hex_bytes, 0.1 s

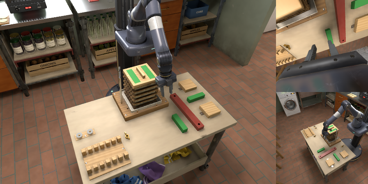R 179 840 852, 15 98 -14, 92 -9 39, 42. Base. Camera 1055, 1 70 71, 100 -1 0

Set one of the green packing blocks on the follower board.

75987192F81D7AA7D49EE800800800
